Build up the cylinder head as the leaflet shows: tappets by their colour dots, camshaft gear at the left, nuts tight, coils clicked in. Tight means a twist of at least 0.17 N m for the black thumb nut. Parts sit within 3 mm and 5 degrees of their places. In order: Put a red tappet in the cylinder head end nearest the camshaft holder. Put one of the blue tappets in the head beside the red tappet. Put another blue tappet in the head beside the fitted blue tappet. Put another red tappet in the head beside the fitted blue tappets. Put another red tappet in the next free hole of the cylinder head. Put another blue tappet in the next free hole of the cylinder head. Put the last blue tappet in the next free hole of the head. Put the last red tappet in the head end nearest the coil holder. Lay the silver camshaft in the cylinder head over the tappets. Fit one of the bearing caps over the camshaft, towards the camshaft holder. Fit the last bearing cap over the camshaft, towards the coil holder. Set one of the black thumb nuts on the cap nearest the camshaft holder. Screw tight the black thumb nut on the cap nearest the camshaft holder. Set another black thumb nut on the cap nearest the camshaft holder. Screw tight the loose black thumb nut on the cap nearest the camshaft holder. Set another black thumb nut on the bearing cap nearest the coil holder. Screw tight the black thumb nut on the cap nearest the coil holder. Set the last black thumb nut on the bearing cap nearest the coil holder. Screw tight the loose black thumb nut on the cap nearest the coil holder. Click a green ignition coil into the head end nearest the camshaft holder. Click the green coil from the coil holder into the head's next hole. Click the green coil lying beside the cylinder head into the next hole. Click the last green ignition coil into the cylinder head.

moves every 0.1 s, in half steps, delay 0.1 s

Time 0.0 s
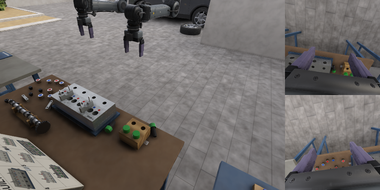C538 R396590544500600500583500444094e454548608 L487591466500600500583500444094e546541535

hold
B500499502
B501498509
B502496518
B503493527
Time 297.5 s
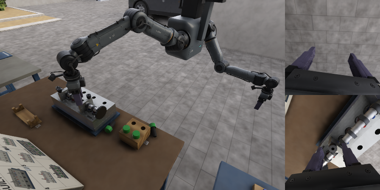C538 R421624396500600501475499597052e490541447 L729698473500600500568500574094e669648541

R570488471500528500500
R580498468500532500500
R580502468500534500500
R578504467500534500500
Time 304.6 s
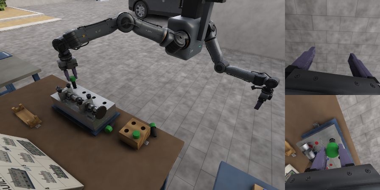C538 R391628452500600500576500565034e474549473 L729698473500600500568500574094e669648541

R500514500
R500510500
hold
hold
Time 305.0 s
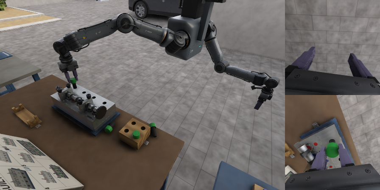C538 R391631451500600500576500565034e474550473 L729698473500600500568500574094e669648541

hold
R500520500
R500540500
R500548500
R500544500
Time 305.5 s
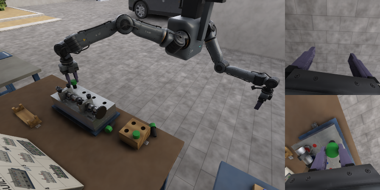C538 R391635451500600500576500565034e473552473 L729698473500600500568500574094e669648541

R500536500
R500528500502500501500
R502520501
hold
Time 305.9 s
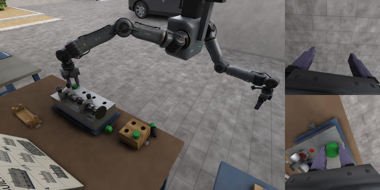C538 R391642451500600500576500565034e472556473 L729698473500600500568500574094e669648541

hold
R502526501
R502532501
R502536501
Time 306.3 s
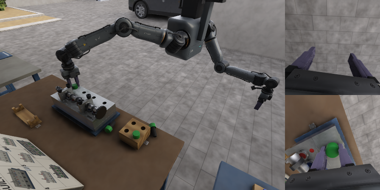C538 R391642451500600500576500565034e472556473 L729699473500600500568500574094e669648541

R502534501
R503526500
R503514500
R500504500
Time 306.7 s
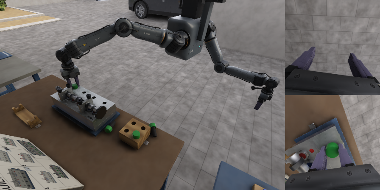C538 R391642451500600500576500565034e472556473 L729699473500600500568500574094e669648541

R500498500
R500492500499500502500
R500490500
hold
R500488500
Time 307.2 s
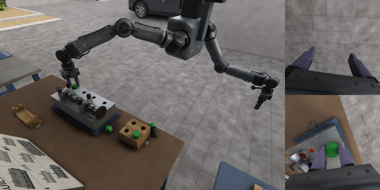C538 R391642451500600500576500565034e472556473 L729698473500600500568500574094e669648541

hold
hold
R500490500499500502511
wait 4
R500492500
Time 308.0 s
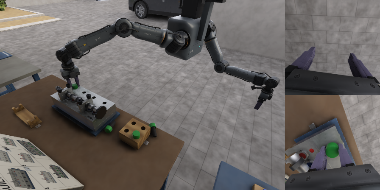C538 R391641451500600500576500565041e472556473 L729698473500600500568500574094e669648541

R500486500
R500466500
R505442496500498500507
R511424489500496500500
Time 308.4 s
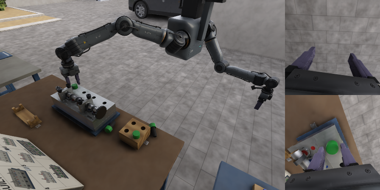C538 R391637451500600500576500565045e473553473 L729698473500600500568500574094e669648541

R527424475500492500500
R547438458500486497500
R566460444500480497500
R574482436500478500500
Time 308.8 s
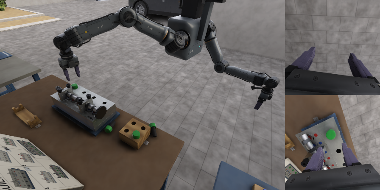C538 R397621446500600500572500570052e479541472 L729698473500600500568500574094e669648541

R577496433500478500500
R578500431500476500500e538458484
R578500431500476500500e537462481
R577500433498478499500e532470482
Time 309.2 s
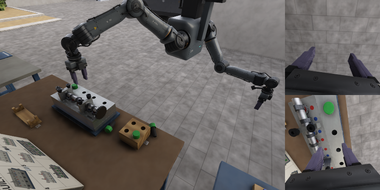C538 R414619431499600500558500581052e487530470 L729698473500600500568500574094e669648541

R577500433500478497500e529476482
R577500433501476498500
R577500433500476500500
R577502433498478499500
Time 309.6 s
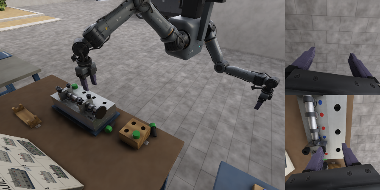C538 R432619416500600500543500590052e495524465 L729698473500600500568500574094e669648541

R577506433498478499500
R577508433500478500500
R577512433500478500500
R574518433500476500500
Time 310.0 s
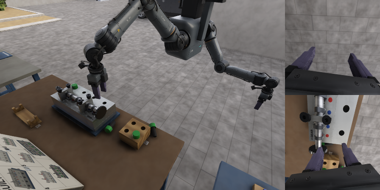C538 R449620401500600500526500596052e500521460 L729698473500600500568500574094e669648541

R573526435500478500500
R573534438500478500500
R570538438498478499500
R570540438498478499500
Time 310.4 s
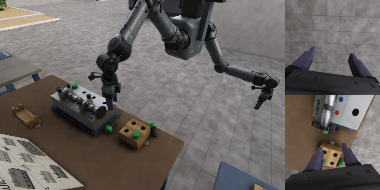C538 R465626387499600500509500600052e504523452 L729698473500600500568500574094e669648541

R570540438500480500500e523522450
R570540438500480500500
R568542441500480500500
R561542446500482500500
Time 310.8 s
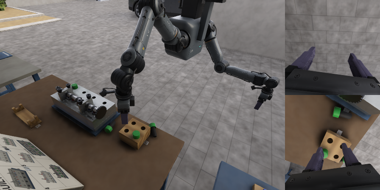C538 R481635373500600500493500600052e509528441 L729698473500600500568500574094e669648541

R547542458498486499500
R528540474498490499500
R511530489
hold
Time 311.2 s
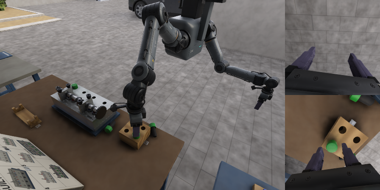C538 R492644364500600500482500598052e512535432 L729698473500600500568500574094e669648541

R500502500
hold
hold
R502510501
R502522501
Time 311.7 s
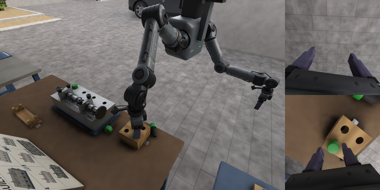C538 R492646364500600500481500598052e511536432 L729698473500600500568500574094e669648541

R500526503
R500522500
R500512500
hold
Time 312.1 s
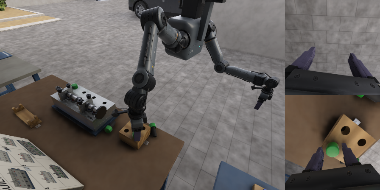C538 R492651364500600500482500598052e511538430 L729698473500600500568500574094e669648541

hold
R500500500500500500460
R500500500500500500460
R500500500500500500460
hold
R500500500500500500460
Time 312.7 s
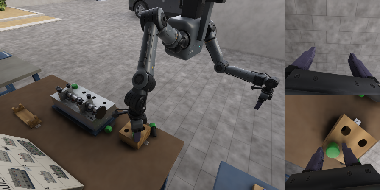C538 R492651364500600500482500598048e510538430 L729698473500600500568500574094e669648541

R500500500500500500465
R500496500
R500476500
R500448500
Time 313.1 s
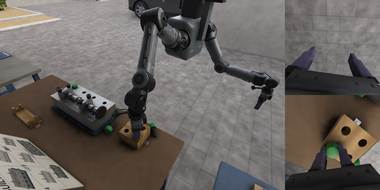C538 R492651364500600500482500598034e510538430 L729698473500600500568500574094e669648541

R500420500
R496404502
R479404517
R462412534e511450544
